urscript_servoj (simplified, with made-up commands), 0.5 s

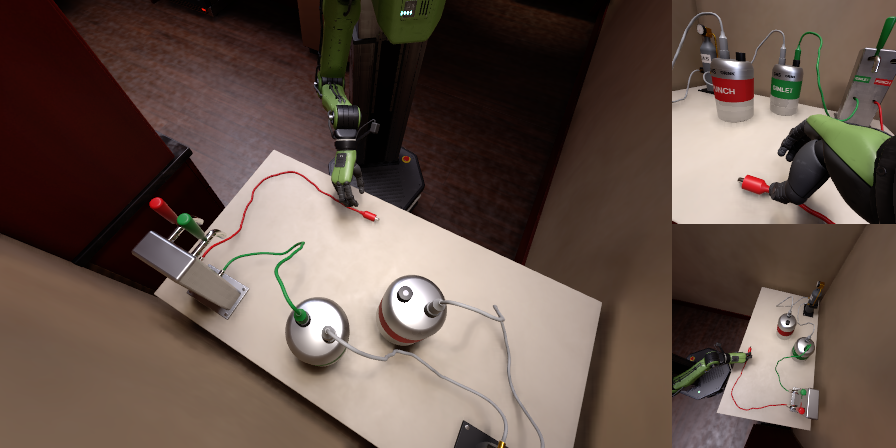R joints -7 10 125 -66 48, 486 -189 85, 37 31 -87, 82 -56 14, 40, tips 15 19 124, 24 74 126, 7 74 125, -10 41 65. Torso joints 682. Base. Camera 949 -280 856, -44 2 -90, 10 99 -3
servoj([-0.1262, 0.1679, 2.1833, -1.1523, 0.8377])
rq_move(149)
set_thumb([0.015, 0.019, 0.124])
set_index([0.024, 0.074, 0.126])
set_middle([0.007, 0.074, 0.125])
set_ring([-0.010, 0.041, 0.065])
set_torso([0.682])
set_base([0.000, 0.000, 0.0000])

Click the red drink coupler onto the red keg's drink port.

servoj([-0.1236, 0.1390, 2.1318, -1.1047, 0.8179])
set_index([0.023, 0.074, 0.126])
set_ring([-0.010, 0.041, 0.066])
set_base([0.000, 0.000, -0.0001])
